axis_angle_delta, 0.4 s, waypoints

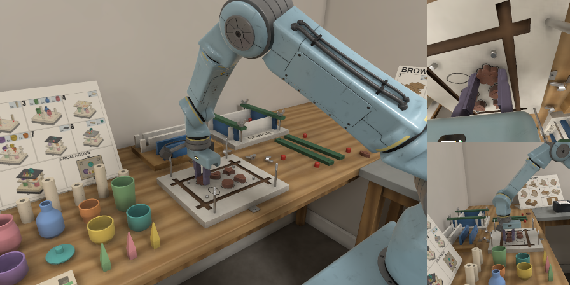R 599 127 834, 0 0 -100, 100 0 0, 32. Camera -42 525 1251, 75 -53 -39, -58 -82 -1

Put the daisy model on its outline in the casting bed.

position: 0.0 0.0 0.0; gripper: 4.7
